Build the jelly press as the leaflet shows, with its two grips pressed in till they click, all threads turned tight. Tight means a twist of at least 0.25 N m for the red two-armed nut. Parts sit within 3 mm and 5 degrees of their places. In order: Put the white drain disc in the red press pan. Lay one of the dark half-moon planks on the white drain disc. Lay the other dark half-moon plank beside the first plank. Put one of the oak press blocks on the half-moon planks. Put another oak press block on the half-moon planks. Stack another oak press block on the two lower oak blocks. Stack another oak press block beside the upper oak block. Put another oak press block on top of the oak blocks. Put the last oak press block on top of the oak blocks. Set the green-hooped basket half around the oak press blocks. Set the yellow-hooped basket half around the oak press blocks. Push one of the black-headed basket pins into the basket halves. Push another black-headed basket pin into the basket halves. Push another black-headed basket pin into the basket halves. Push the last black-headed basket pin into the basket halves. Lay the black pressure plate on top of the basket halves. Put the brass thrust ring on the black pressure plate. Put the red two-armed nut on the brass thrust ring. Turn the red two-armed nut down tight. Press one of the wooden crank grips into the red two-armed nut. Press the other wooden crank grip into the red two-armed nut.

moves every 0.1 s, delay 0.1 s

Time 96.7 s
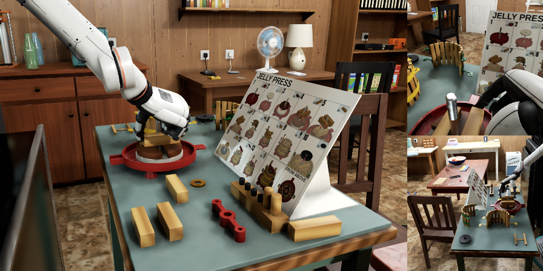C518 R470575477481585550593499537068t521504677i521624678m509564589r486560580l469560572e372460439

hold
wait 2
R500500501
hold
hold
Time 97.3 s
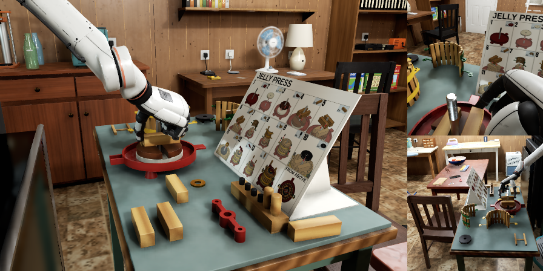C518 R470575477481585550593499537068t521504677i521624678m509564589r486560580l469560572e372460439

hold
R499504502
R498510504500499500500
R498511504
R499508502
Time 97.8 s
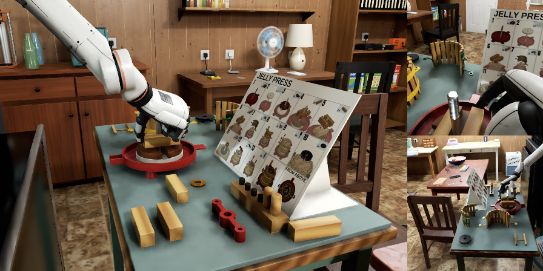C518 R469578478481585549593500537068t521504677i521624678m509564589r486560580l469560572e374460439

R499503500
hold
hold
Rt501512501i501490500r500501499
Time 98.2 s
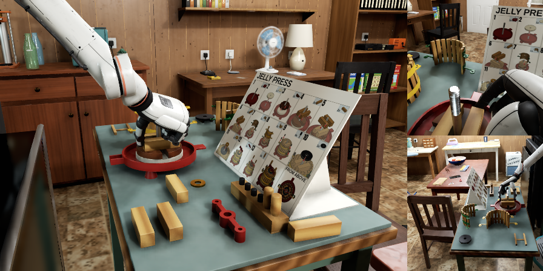C518 R469580478481585549593499537069t522504677i522624678m509564589r486560580l469560572e375460439

R499500500t500504500i500497500
R499499500t500499500i500501500r500499500
R499497500i500501500r500499500
R499491500t500498500i500501500
R500485499500501500500t500498500i500502500
R501483491498505500500t500494500i500507500m500499503r500500502l500499502
